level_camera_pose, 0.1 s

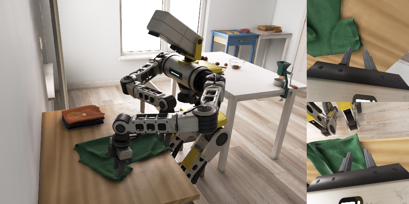R 73 659 1030, -1 100 8, 48 7 -87, 36. L -114 657 821, -9 99 3, 48 7 -88, 35. Base. Camera 710, 1 41 91, 100 -3 0
R518665508499600508548507413036 L472664455491599503548507412035 B500500500

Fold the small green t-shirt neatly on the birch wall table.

L472665455491600503548507412034
